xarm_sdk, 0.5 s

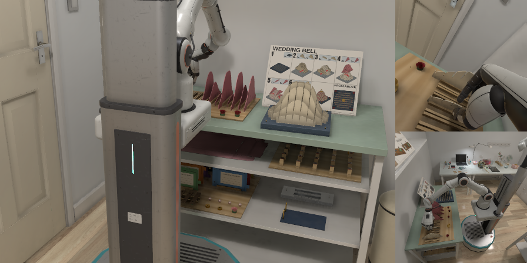R 686 172 830, -1 7 -100, 12 99 7, 4, tips 21 49 176, 22 86 178, 9 62 106, -14 57 94, -30 56 84. Base. Camera -1278 -541 1372, 89 29 -35, 32 -95 2
arm.set_servo_cartesian([685.6, 171.7, 829.8, 176.0, -1.3, 172.9])
arm.set_gripper_position(24)
arm.move_thumb(20.9, 48.8, 176.2)
arm.move_index(22.0, 85.6, 178.3)
arm.move_middle(9.2, 62.1, 106.0)
arm.move_ring(-13.8, 57.2, 94.0)
arm.move_little(-30.2, 55.7, 84.2)
base.move(0.0, 0.0, 0.0)

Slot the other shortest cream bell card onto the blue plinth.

arm.set_servo_cartesian([685.6, 171.6, 826.1, 175.9, -1.2, 172.9])
arm.set_gripper_position(0)
arm.move_thumb(21.0, 52.6, 176.2)
arm.move_index(22.0, 82.6, 178.2)
arm.move_middle(9.2, 62.1, 105.4)
arm.move_ring(-13.9, 57.3, 93.5)
arm.move_little(-29.9, 55.8, 84.1)
base.move(0.0, 0.1, 0.0)
